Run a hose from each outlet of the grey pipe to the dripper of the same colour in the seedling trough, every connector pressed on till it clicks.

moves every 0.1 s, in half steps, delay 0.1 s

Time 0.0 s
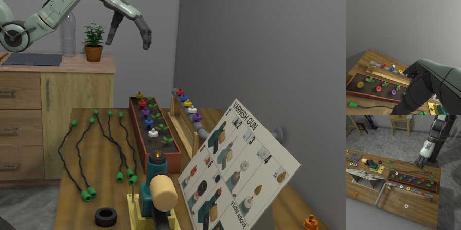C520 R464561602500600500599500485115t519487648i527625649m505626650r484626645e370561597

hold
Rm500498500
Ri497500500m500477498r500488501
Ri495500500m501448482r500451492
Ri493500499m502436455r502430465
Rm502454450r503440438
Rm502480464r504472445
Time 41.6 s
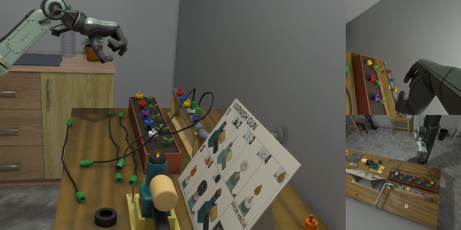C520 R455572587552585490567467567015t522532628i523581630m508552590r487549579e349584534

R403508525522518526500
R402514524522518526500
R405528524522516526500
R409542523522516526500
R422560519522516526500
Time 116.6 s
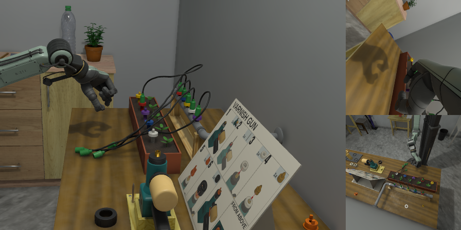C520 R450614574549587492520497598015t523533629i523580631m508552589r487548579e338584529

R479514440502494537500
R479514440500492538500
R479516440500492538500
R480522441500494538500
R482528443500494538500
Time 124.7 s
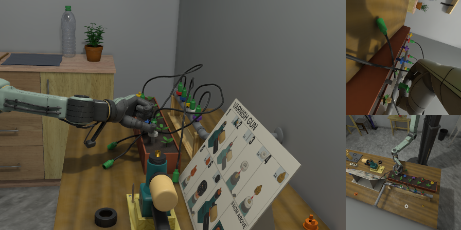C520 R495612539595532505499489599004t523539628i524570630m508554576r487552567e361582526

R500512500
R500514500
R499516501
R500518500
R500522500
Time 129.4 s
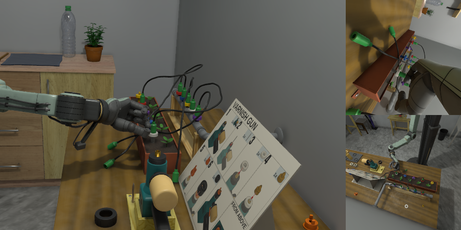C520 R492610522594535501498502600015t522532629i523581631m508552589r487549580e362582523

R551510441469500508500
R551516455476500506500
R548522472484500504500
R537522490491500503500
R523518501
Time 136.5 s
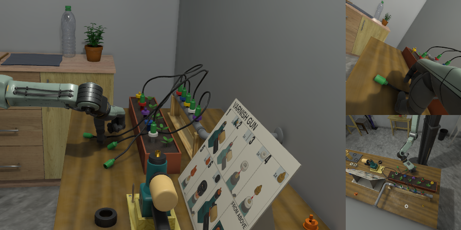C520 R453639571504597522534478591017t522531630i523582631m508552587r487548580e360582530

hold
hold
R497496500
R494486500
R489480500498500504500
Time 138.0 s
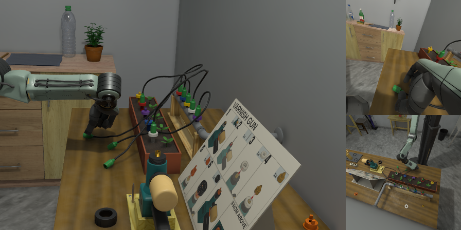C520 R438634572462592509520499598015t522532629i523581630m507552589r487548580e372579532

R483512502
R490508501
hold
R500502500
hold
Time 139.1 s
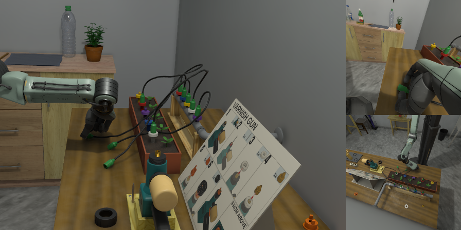C520 R435639573460591509523500597015t522532629i523581630m507552589r487548580e370580532

R500518503501508501500
R501516501
R500510500
hold
R500502500
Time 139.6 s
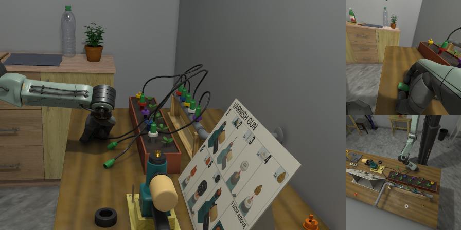C520 R435643573459590513530500595016t523532628i523581630m507552589r487548580e369580532

hold
hold
R500500500t499503500i500497500
R500496500t499504500i500495500
hold
Rt500503500i500495500
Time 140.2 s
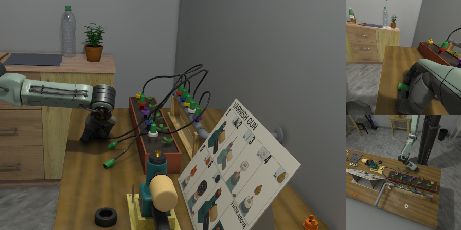C520 R435642573459590512530500595012t522534629i523579630m507552589r487548580e369580532

Ri500495500
hold
Rt500502500i500495500
Rt500503500i500495500
Rt500498500i500499500
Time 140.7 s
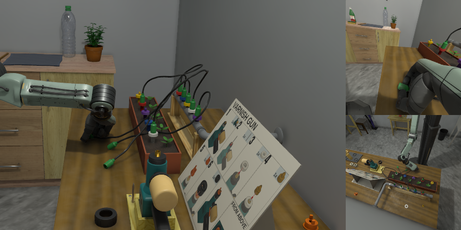C520 R435642573459590513530500595006t522537629i524572631m507552589r487548580e369580532

Rt501505498i501494497m500500499r500500498
R500498500t501512495i502488494m501500496r500500496
R500496500t502517492i503484491
R499492501i503485492m500500496r500500496
R499486501t502516492m500500496r500500497
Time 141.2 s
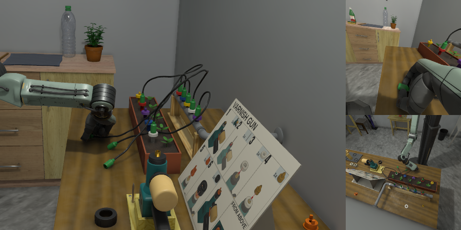C520 R435642573459590513530500595003t522539628i524569630m508552586r487548577e369580532

R500474500t502516493m500500496r500500497
R503460500499500499500m500500496r500500497
R506442503497500491500m500500496r500501497
R510426507496500484500
R514420509492502477500m500501497r500501497
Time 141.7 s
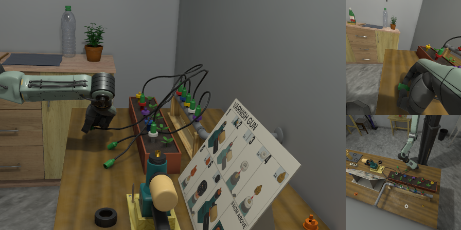C520 R436632574462592512530500595002t521539628i524569630m508552580r487549572e367581532

R515418510491502470500
R517420512491502467500
R518422513491502467500m500501498r500501498
R521424516491500467500
R522428520491500467500
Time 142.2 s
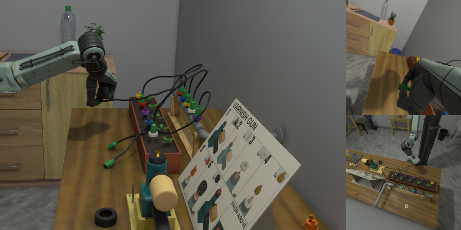C520 R442610576490599504532500595003t521539628i524569630m508553576r487550568e362582533

R525434529493502466500r499501500
R527440538491502464500
R528450548490502466500
R531462556491502467500
R531474562493502466500
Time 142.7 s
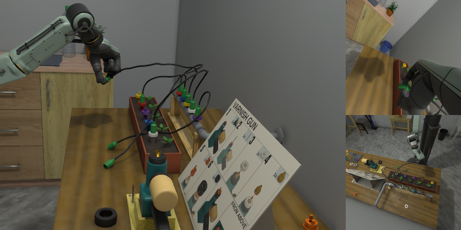C520 R450592585523597494533498594003t521539628i524569630m508554575r486551568e362582537

R529482566491502464500
R526492566491500464500
R525500567491500464500
R526506569491502464500
R526510569491502464500
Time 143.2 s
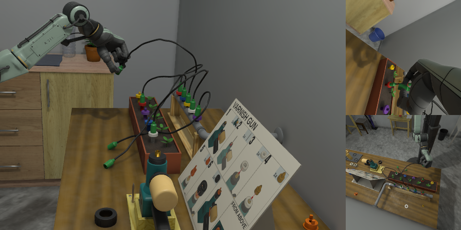C520 R460587603552584485534496594003t521539628i524569630m508554575r486551568e361581542

R525516567491500464500
R525520567491500464500
R522526564491502464500
R522534561491502464500
R520542553492500469500
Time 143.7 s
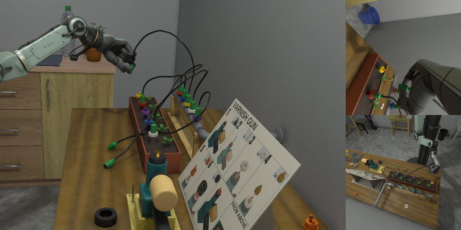C520 R469590621576560476534494594003t521539628i524569630m508554575r486551568e359581548

R517548547492500471500
R517552542494498476500
R517558539496498484500
R519558529499498493500
R515546513500500497500
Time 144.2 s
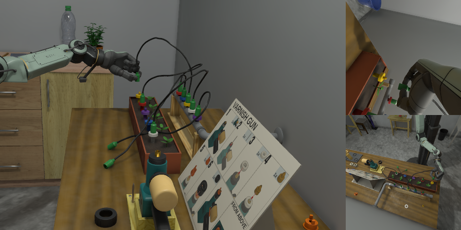C520 R474602634588539472533492594003t521539628i524569630m508554575r486551568e361579554

R508532500
R504514499
hold
hold
hold
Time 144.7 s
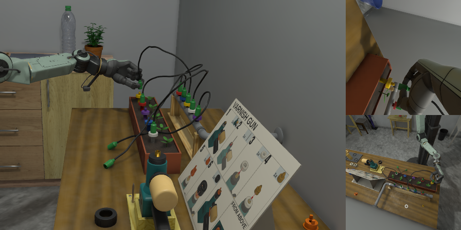C520 R477608636588537472533492594003t521539628i524569630m508554575r486551568e363578556

hold
R499502499501498501500
R499506499507498504500
R499508499510500507500
R500510500507500507500
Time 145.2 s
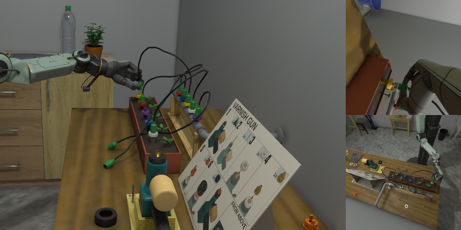C520 R477610636588540474533489594003t521539628i524569630m508554575r486551568e363578556

R500510500503500503500
R500510500
R500512500
R500510500
R500510500
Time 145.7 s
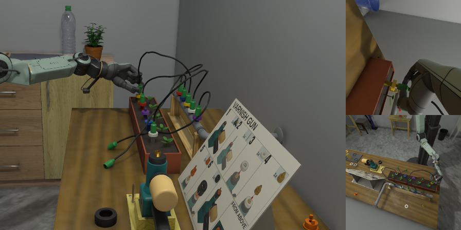C520 R477612636587543475533488594003t521539628i524569630m508554575r486551568e363578556

R500514500
R499516499
R499518499t505516492
R500522497
R500524497
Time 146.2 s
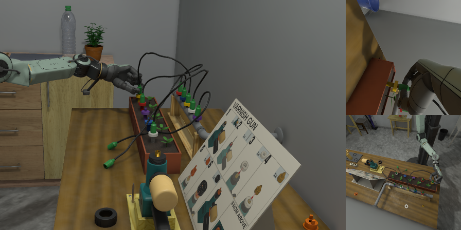C520 R476614637587542475533487594003t520540628i524569630m508554575r486551568e364578556

R500528497
R500530497t504515493
R501530499
R500532497
R500536497
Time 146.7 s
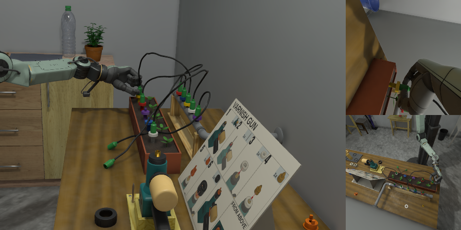C520 R477616637587542475533487594003t518540627i524569630m508554575r486551568e364578556

R500538497
R504504504499500501500
hold
hold
hold
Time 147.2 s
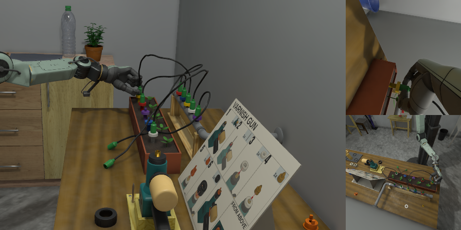C520 R477616637587543476533487594004t518539627i525568630m508554575r486551568e364578556

hold
hold
R503506503
R503504503
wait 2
R501502501
hold
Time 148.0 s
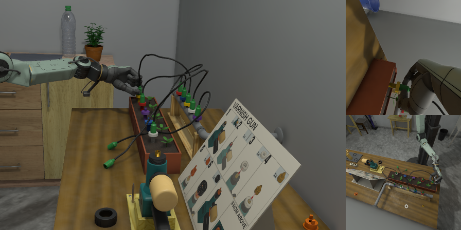C520 R477616637587543476533487594004t518539628i525568630m508554575r486551568e364578556

hold
hold
R500500500
hold
hold
hold
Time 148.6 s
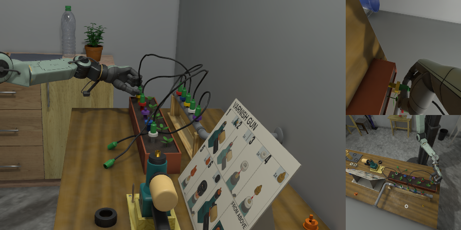C520 R477615637587543475533487594004t519539628i525568630m508554575r486551568e364578556

R500500500
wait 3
Rt504513495i502489494
R501502501t502505498i501495498
R503504503t500499500i500500501
Ri500501500
Rt500499500
R503504500i500501499
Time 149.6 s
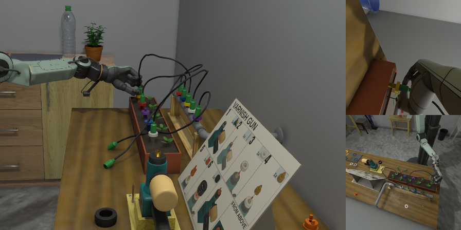C520 R477615637587543475533487594005t518537628i525569631m508554575r486551568e364578556

R503504500t501497500i500503500
Rt502493501i499509500m500499503r500499503
Rt504491501i498511500m500499507r500499506
Rt504494500i499507500m500501508r501499506
Rt502500500m500500507r501499507
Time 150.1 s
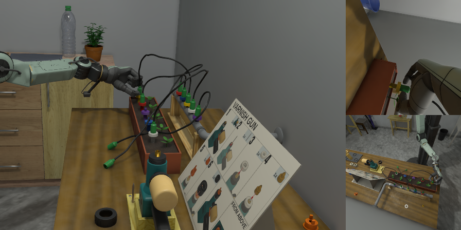C520 R477616637587543475533487594016t520530629i524578630m508553578r486550571e364578557

Rt501503500m500500507r500499506
R497498500t500504500m500499505r500499505
R484494504m500499504
R467486509
R453466514501500499500
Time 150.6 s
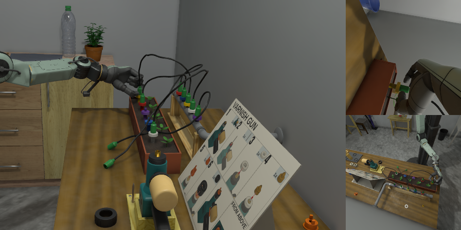C520 R476616637587543475533487594016t522532628i523580630m508553589r486549579e363578556

R447444514501502499500
R460426499504508502500
R481414482507516504500
R496428452511524506500
R499454424514530506500
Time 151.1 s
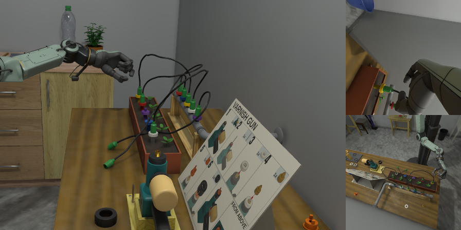C520 R465599638585545472538484591015t522532628i523580630m508552590r487549580e358580554

R498474408517532506500
R500484404517534506500
R501492402515536508500
R500496404515536508500
R501498405515536505500
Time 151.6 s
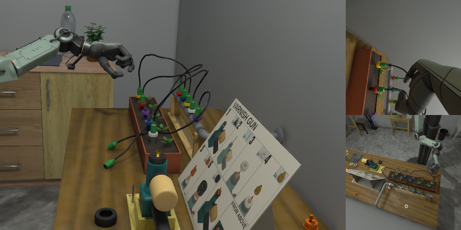C520 R463592613571556457564475573015t522532628i523580630m508552590r487549580e354582546

R501500402514534506500
R500500401515534508500
R499500402517536506500
R500500404517536506500
R500500404515534508500
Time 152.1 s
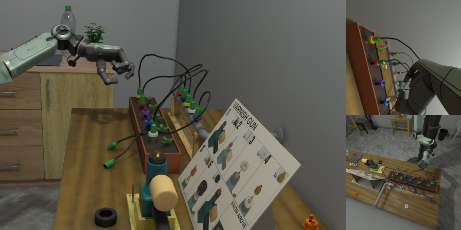C520 R462592586551568447585470544015t522532628i523580630m508552590r487549580e351583540

R501500402515534508500
R501500402515534508500
R500500404514534506500
R500500404514534506500
R499502402515536508500
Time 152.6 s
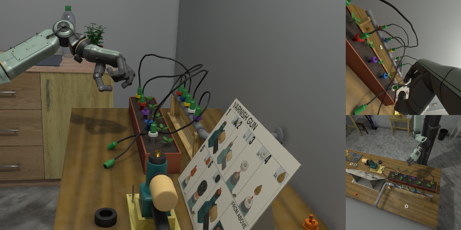C520 R461593560529579447595472511015t522532628i523580630m508552590r487549580e349584536

R499504402515534508500
R500510404515534508500
R500518407515534508500
R498532411515534508500
R499548421515534508500
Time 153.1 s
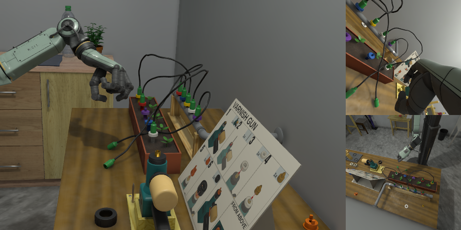C520 R459596534507589454595480476015t522532628i523580630m508552590r487549580e352583534

R502568443514534506500
R502584468514532506500
R500594486514530506500
R502598496513526505500
R501592499508518503500
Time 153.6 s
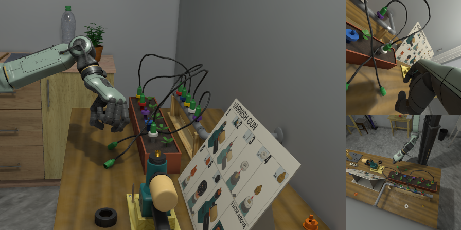C520 R458616521489594469584492446015t522532628i523580630m508552590r487549580e355583533

R501580501504510502500
R501560501
R501542501501500499500
R500522500
hold
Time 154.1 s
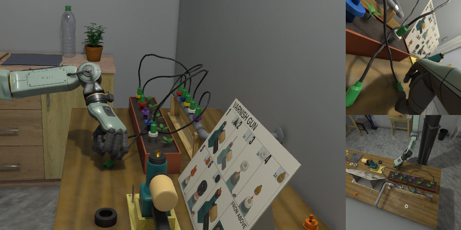C520 R459636521484595475578496438015t522532628i523580630m508552590r487549580e357583533

hold
hold
hold
R503504497
R507510493
R507512490499500501500
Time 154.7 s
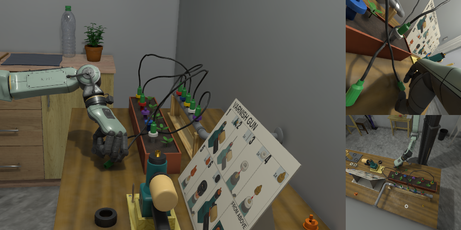C520 R459637521485596475578496438015t522532628i523580630m508552590r487549580e357583533

R507512490
R506514495
R503514497
hold
R500502500
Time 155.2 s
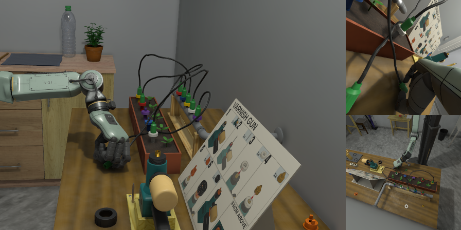C520 R460641519484595474578497438015t522532628i523580630m508552590r487549580e358583533

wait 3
Rt500502500i500497500
Rt500504500i500495500
hold
Rt500503500i500495500
Rt500502500i501495500
